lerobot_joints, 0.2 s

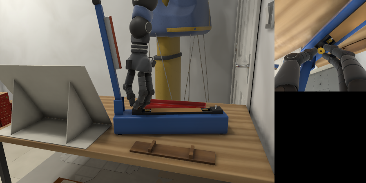R joints 16 108 -73 90 -35 9 100, 252 -1004 112, -3 -12 -99, 96 -26 0, 16, tips 0 -20 176, 15 19 178, -15 17 178. Torso joints 908. Base. Camera 693 -1597 356, -57 78 -27, 81 58 -4
{"j1.pos": 15.5, "j2.pos": 107.8, "j3.pos": -72.9, "j4.pos": 90.5, "j5.pos": -34.6, "j6.pos": 9.1, "j7.pos": 100.4, "grip.pos": 10, "thumb_x.pos": 0.0, "thumb_y.pos": -20.0, "thumb_z.pos": 176.0, "index_x.pos": 15.2, "index_y.pos": 19.0, "index_z.pos": 177.8, "middle_x.pos": -15.2, "middle_y.pos": 17.4, "middle_z.pos": 177.7, "t1.pos": 908.3, "forward.pos": 0.0, "left.pos": 0.0, "turn_left.pos": 0.0}

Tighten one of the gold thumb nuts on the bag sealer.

{"j1.pos": 18.3, "j2.pos": 106.7, "j3.pos": -72.8, "j4.pos": 89.2, "j5.pos": -39.5, "j6.pos": 9.5, "j7.pos": 117.8, "grip.pos": 0, "thumb_x.pos": 0.0, "thumb_y.pos": -8.7, "thumb_z.pos": 172.2, "index_x.pos": 15.2, "index_y.pos": 10.2, "index_z.pos": 174.9, "middle_x.pos": -15.2, "middle_y.pos": 8.6, "middle_z.pos": 174.7, "t1.pos": 908.3, "forward.pos": 0.0, "left.pos": 0.0, "turn_left.pos": 0.0}
